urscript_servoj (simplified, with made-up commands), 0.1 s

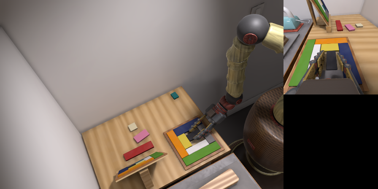R joints 41 11 54 120 -46 -57 -3, 455 -142 41, 79 12 -60, 13 -99 -2, 45. Torso joints 182. Base. Camera 760 414 1239, -8 -61 -79, -94 31 -14
servoj([0.7116, 0.1993, 0.9421, 2.0938, -0.8113, -0.9959, -0.0575])
rq_move(167)
set_torso([0.182])
set_base([0.000, 0.000, 0.0000])

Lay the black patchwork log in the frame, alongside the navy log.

servoj([0.7323, 0.2043, 0.9305, 2.0831, -0.8308, -0.9798, -0.0574])
set_base([0.000, 0.000, -0.0003])
